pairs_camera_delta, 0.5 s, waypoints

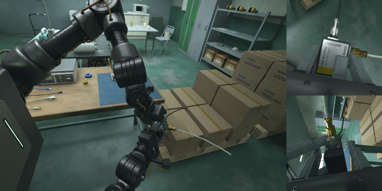R 73 140 583, 53 -44 73, 20 90 39, 54. L 65 122 589, 42 63 65, 80 8 -59, 56. Camera 587, 8 -81 -58

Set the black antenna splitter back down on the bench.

R: position x=-7 y=+7 z=-10 | L: position x=+5 y=-4 z=+6 rotation rx=+0.1 ry=+0.2 rz=-0.1 grip=-10
